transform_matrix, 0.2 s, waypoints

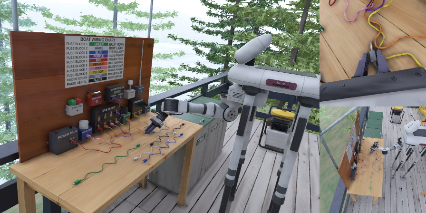R 764 57 18, 38 60 -70, 84 -54 0, 22. Base. Camera -51 1485 732, 44 -85 -30, -87 -49 11
matrix: 0.376 0.844 0.381 0.764 0.592 -0.536 0.602 0.057 0.713 -0.001 -0.701 0.018; gripper: 0.022
base: 0.000 0.000 0.000

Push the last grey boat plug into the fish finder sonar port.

matrix: 0.386 0.842 0.377 0.765 0.593 -0.540 0.597 0.057 0.707 -0.007 -0.707 0.017; gripper: 0.000
